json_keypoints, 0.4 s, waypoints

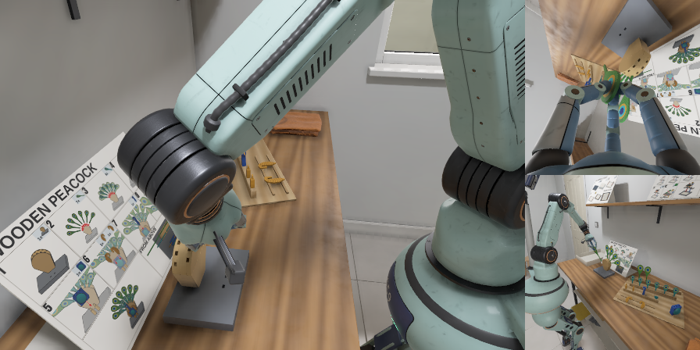R 416 86 258, 8 -61 -79, 99 11 2, 0, tips 0 -10 146, 4 5 146, -5 5 145. Base. Camera 301 469 595, 9 -85 -52, -99 -11 2
{"arm": {"points": [406.6, 159.6, 352.2, 406.5, 85.2, 257.5, 426.4, 87.5, 257.8], "thumb": [0.0, -10.1, 146.0], "index": [4.3, 4.6, 145.6], "middle": [-5.4, 4.5, 145.1]}, "base": [0.0, 0.0, 0.000]}

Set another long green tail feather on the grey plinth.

{"arm": {"points": [500.0, 300.1, 269.9, 476.0, 201.6, 200.4, 529.2, 202.9, 200.5], "thumb": [0.0, 17.5, 127.8], "index": [-24.5, -14.1, 117.0], "middle": [25.3, -14.5, 117.0]}, "base": [0.0, -0.2, 0.000]}
